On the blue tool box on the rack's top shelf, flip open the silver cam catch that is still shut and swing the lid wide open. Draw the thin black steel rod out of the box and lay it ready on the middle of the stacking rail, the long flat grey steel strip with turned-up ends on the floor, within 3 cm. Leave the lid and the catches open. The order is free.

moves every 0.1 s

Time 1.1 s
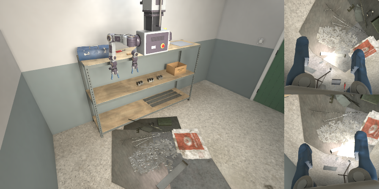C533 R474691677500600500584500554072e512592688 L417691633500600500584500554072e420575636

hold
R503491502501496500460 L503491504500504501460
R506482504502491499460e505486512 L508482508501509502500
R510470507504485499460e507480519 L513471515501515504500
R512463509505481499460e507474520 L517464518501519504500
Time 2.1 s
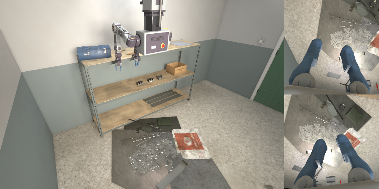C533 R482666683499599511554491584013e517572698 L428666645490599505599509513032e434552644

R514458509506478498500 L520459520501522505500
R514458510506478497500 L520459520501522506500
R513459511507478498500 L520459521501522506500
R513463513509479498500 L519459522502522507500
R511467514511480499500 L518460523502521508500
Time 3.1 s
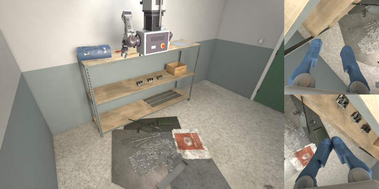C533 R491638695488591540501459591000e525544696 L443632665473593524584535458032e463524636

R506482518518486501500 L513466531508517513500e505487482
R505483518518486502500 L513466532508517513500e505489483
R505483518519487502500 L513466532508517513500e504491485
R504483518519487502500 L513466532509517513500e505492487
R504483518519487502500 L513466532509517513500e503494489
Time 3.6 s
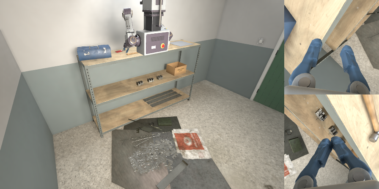C533 R493630702475576559485436576000e524539690 L448618679464583542563555445032e466519629

R504484518518487502500 L514466532509517513500e498495491
R505484518518487502500e493500489 L514467531508516513500e492498493
R505484518519487502500 L512470527507515511500e489500495
R504484517518487502500 L510475522506512509500e489501498
R503485514516489502500 L506484515504508506500e492501500
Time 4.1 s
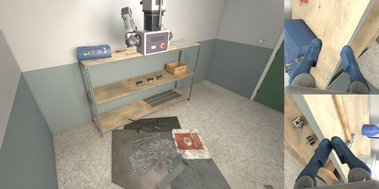C533 R495623710460558571475418552000e521538685 L453605690463572558540569440032e463517626

R502488511513491502500
R502493507508494501500 L501498503501501501500
hold
hold
hold
hold
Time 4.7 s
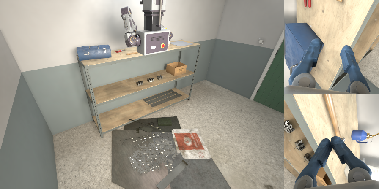C533 R496621713454550573473414543000e518539682 L454604691462571560538571440032e462517626

B500502500
B502507498
B504515496
R499499500 B506524495
L499500499 B507533493
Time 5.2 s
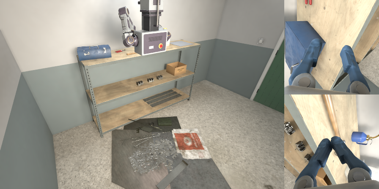C533 R490621711455550574473414543000e514539680 L448604690463571560537571440032e457517625

B509541491
B510547489
B512553488
B513559487
B515564486
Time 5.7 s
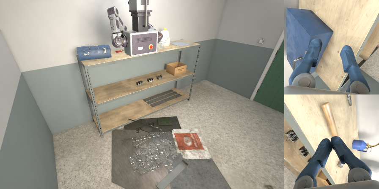C533 R468621703458550575475414544000e492539672 L425604684466571562535571438032e433517619

B516567485
B516569484
B517571484
L500500500 B517572484
B517572484
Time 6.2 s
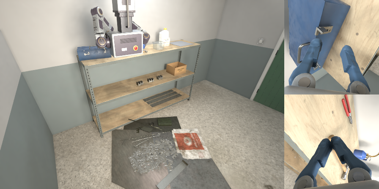C533 R437621694462550578478414545000e460539662 L393604678469571564531571436032e398517613

B516571484
B516569485
B515565485
B514561486
B513556487
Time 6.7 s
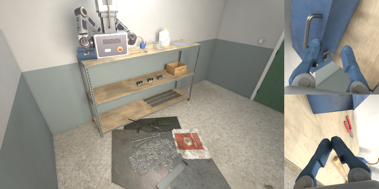C533 R408621688467550580480414546000e428539654 L363604673473571565528571435032e364517608

B512550489
B510543491
B508536492
B506528494
B504520495
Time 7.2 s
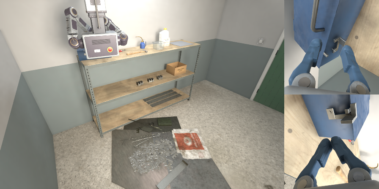C533 R391621685469550581482414547000e409539650 L346604672475571566526571434032e343517606

B503512497
hold
hold
hold
hold
hold
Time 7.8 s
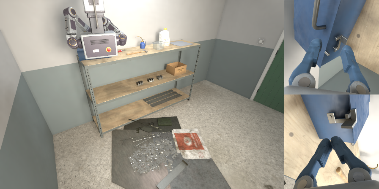C533 R390621684469550581482414547000e406539650 L344604672475571566525571434032e340517606

R492496501 L501499505
R484492503 L502499511
R475488506500501500500 L503498519
R472486509 L504497523
R477489512 L505497525500501500500
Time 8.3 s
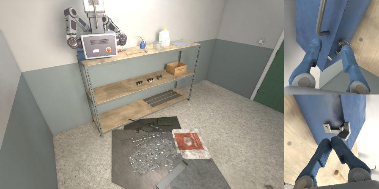C533 R383618686470550581482414547000e409536651 L345604677475571566525570434032e340519609

R485493514 L505497525
R494498515 L504497523
R500500514500500501500 L503497519
R507501511 L502498512
R512502508
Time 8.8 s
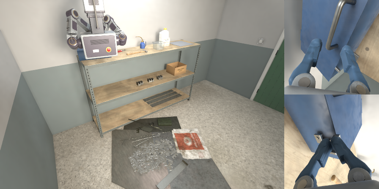C533 R379616692470550581483413547000e413535654 L346603686475571566525570433032e341521613

R515504506
R515506505
R514508505
R513510505
R512511504
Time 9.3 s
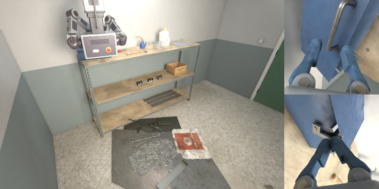C533 R385619694470550581483414547000e415536657 L346603686475571566525570434032e341521613

R511512504
R508513503
R506514502
R504513501
R503510501
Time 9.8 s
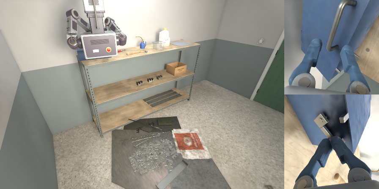C533 R389624696470550581483413547000e414541659 L346603686475571566525570434032e342521613

hold
R501502499
R503496490
R504490482501500500500
R502479479503500501500
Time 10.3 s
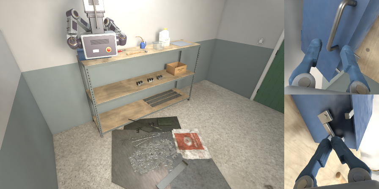C533 R390624693470550581483413547000e411541658 L346603686475571566525570434032e342521613

R500472482505500502500
R499476489505500502500
R499487495
hold
hold
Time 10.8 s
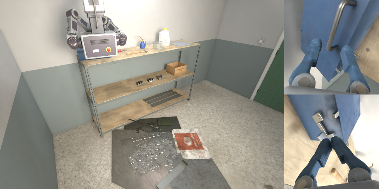C533 R390617688469545583485411543000e408538650 L346603686475571566525570434032e342521613

hold
L499504504
L497509508
L495514513
L494517515
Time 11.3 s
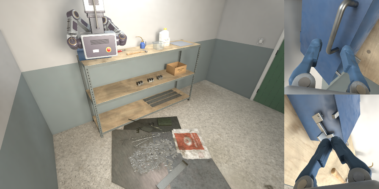C533 R390617688469545584485411543000e407538650 L346605689475571566525570433032e341523615

L495516515
L496513512
L497510509
L497507507
hold
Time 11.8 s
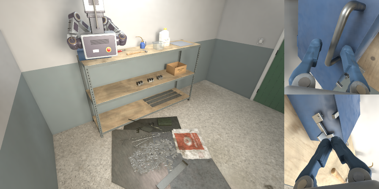C533 R390617688469545584485411543000e407538650 L344611694475571566525570433032e341528621

L499502502
hold
L500501500500500500477
L500500500
hold
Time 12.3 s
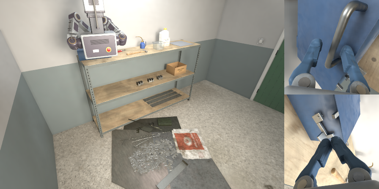C533 R390617688469545584485411543000e407538650 L344611694475571566525570434029e341528621

hold
hold
hold
hold
L500496501
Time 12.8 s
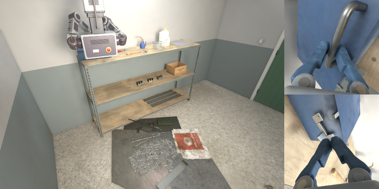C533 R390617688469545584485411543000e407538650 L344611694475571566525570434008e341528621

L499492502
L499485504
L498480506
L497474509
R499499501 L496470512
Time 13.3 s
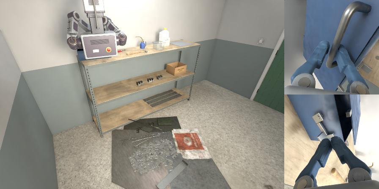C533 R390617688469545584485411543000e407538650 L343604696475571566525570433008e341526619

R497495504 L494468515
R495490508501500500500 L493467518
R493485513 L492468520
R490481517502500501500 L492470522
R489479520503500501500 L492472523
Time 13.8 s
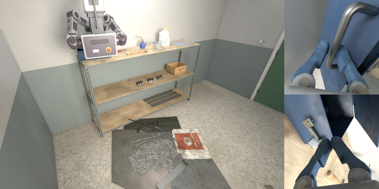C533 R387612693469544584485410541000e413534652 L340591704475571566525570433008e340524616

R488478522503500501500 L491474525
R487476528504500501500 L491475526
R485474534506500502500 L490477526
R484473539507499503500 L491481524
R484473541508499503500 L492485520
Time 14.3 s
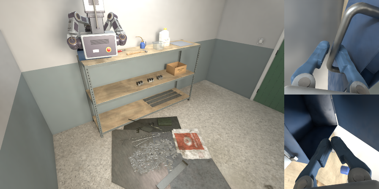C533 R381601706468537587487407534000e423530656 L336581714475571566525570433008e342526619

R485473542508499503500 L495491513
R485474542508500503500
R487476537507500503500
R489480530505500502500
R493485521
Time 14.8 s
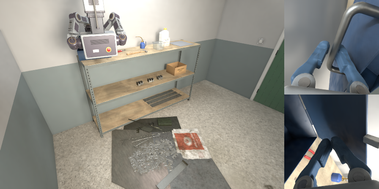C533 R375591722467527591491404525000e428530658 L335580717475571566525570433008e342528621

R494489513
R497494507
hold
hold
R500498502501500501500
hold
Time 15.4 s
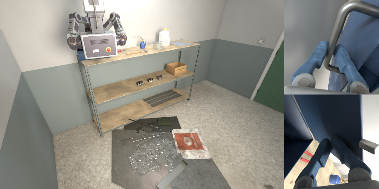C533 R374589724467526590490404525000e428530659 L335579717475571566525571434008e342528621

hold
R500498501 L501501499500500500517
hold
hold
hold
hold
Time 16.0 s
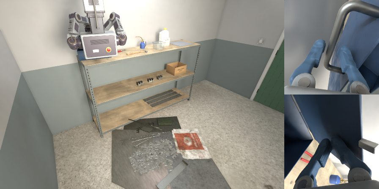C533 R374589724467526591491404525000e428530659 L335579717475571566525571434025e342528621

hold
L501500499
L502496495
L504491490
L506485483e497487485
L506483477498500499475
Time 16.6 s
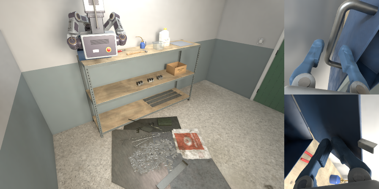C533 R374589724467526591491404525000e428530659 L336577714475571566525571434025e342526619

L503488466494500498500
R499498502 L500496456490500497500
R498495506 L497506449486500495500
R496492510 L495513448483501492500
R495488516 L497523457481501489500
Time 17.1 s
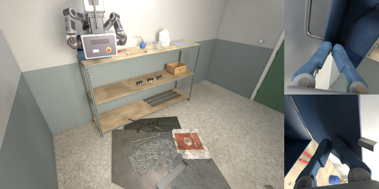C533 R373588726467526591491403524000e428530659 L336576696480580556528560425000e337518607

R493485520 L499531469481502487500
R492484523 L503538484481503484500
R492485524 L505542496482503483500
R492488522 L507544504484503482500
R493491520e500506506 L508545508485503482500
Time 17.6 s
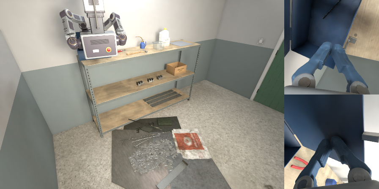C533 R370582735467526591491403524000e428531660 L338591689501594533535531412000e328523611

R493493518 L509545510486504481500
R494494518 L509544510486504481500
R494495517 L508539509488503483500
R494496517 L506532507490502487500
R494497517 L503520505494501492500
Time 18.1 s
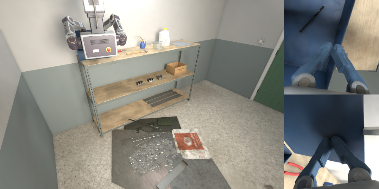C533 R367580743467526591491403524000e427534662 L341609693527595514535504406000e322537624

R494497517
R494498517
R494498517
R494499515
R495500512
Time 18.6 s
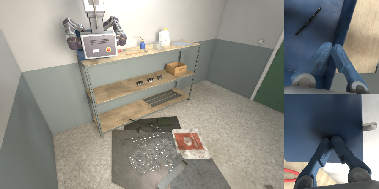C533 R364579750467526591491403524000e424539664 L342611693530595511535500406000e321540626

R497501507
R500501502499500500516
R503503492496500499500
R506507482491500497500
R509512470486500495500
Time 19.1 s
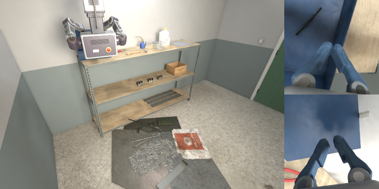C533 R365580749467530590490405528011e424538664 L341611693530595512535500406000e321540626

R511515462482500493500e515480490
R513517459480500493500
R514518460478499493500
R514519464478499494500
R513519468477498495500
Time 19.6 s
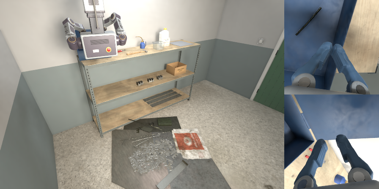C533 R370587733470556577481417553016e431530660 L342611693530595512535500406000e321540626

R513520472477498496500
R513519475477497497500
R513520478477497498500
R513519480477497499500
R513520483477496499500
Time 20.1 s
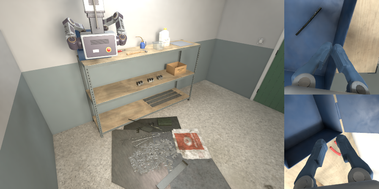C533 R376595723471579554475440576016e437529661 L341611693530595512535500406000e321540626

R513519484477496499500
R513519485477496500500
R513519485477496500500
R513519486477497500500
R513519486477497500500
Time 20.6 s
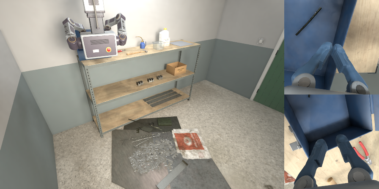C533 R381603716469592523470468590016e442533666 L342611693530595512535500406000e321540626

R512518486477497500500
R512518486478496500500
R511515488481496500500
R509513490484497500500
R506508494
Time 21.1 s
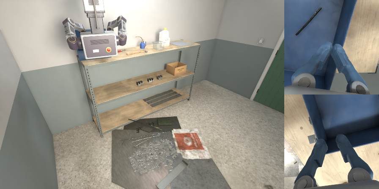C533 R386610711469595493466496594016e444539670 L342611693530595512535500406000e321540626

hold
R501500499498500500500
R500500500
hold
hold
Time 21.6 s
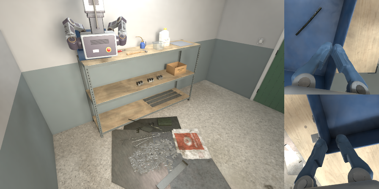C533 R387611710469594488465500594016e444540671 L342611693530595512535500406000e321540626

B501500500
B506507500
B516519500
B527531500
B533536500
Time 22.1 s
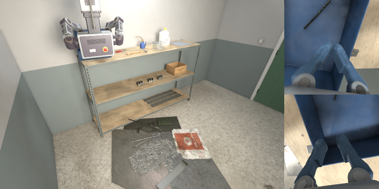C533 R376611714469594488465500594016e435540674 L331611697530595512535500406000e313540629

B532535500
B525528500
B513515500
hold
hold
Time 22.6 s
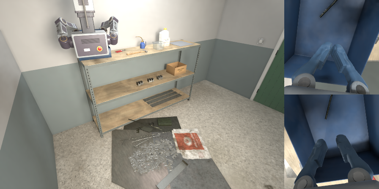C533 R364611719469594488465500594016e420540680 L319611702530595511535500406000e298540634

hold
hold
hold
R493505498501503497504
R485511496501506494500
R475518494502510490500
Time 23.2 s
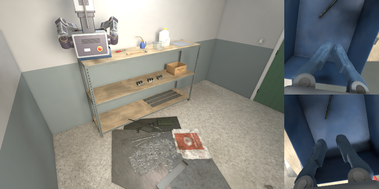C533 R363613718472595490468501595017e419540679 L319611702530595512535500406000e299540634

R469522492502513488500
R466525492503514486500
R465526491503515485500
R465528491503515485500
R466530491503514486500
